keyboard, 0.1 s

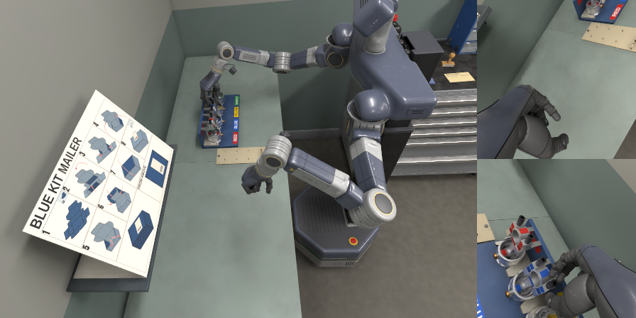R -208 919 1141, 1 100 0, -84 1 -54, 22, tips 14 28 124, 24 65 126, 6 65 126, -10 41 65, -21 39 60. L 3 833 556, 24 96 -11, 87 -26 -43, 12, tips 15 -27 124, 15 -65 125, 7 -43 74, -10 -40 66, -22 -39 60. Base. Camera 1074, -7 77 64, 100 9 0

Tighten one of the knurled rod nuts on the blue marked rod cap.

R> q3 L> x1
